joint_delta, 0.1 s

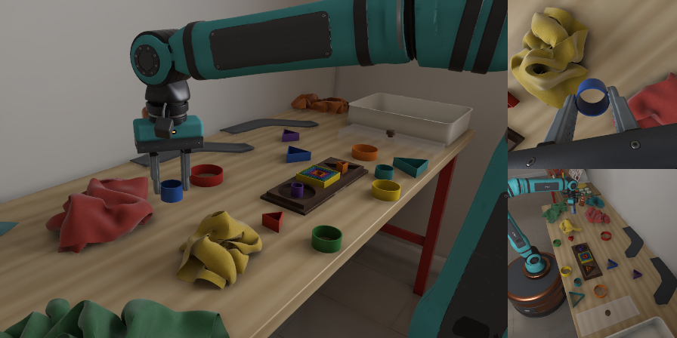R joints 7 -13 114 0 79 43, 514 -56 143, 0 1 -100, 77 64 1, 39. Camera 161 527 462, 29 -87 -39, -94 -33 3

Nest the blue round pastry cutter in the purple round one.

R583481515495504418498
